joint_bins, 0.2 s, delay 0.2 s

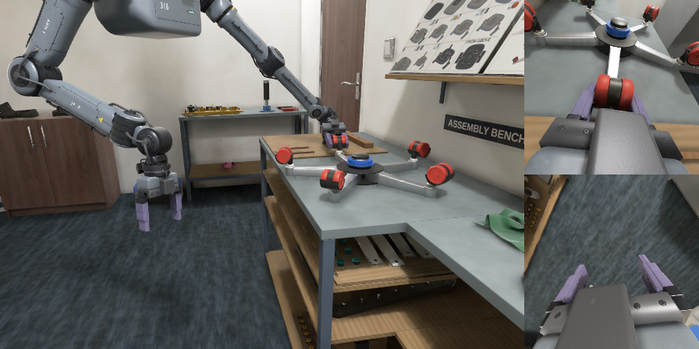R joints -42 12 -4 111 2 -67 22, 171 -294 -12, 4 -11 -99, -21 -97 10, 94. L joints 38 22 92 13 -10 -89 -125, 510 412 58, 38 -82 -43, -90 -43 1, 55. Torso joints 544. Base. Camera 730 -935 363, -37 88 -30, 93 38 -3

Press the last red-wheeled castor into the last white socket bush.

128 128 129 128 127 128 128 255 125 119 127 143 112 126 143 123 128 128 128 128
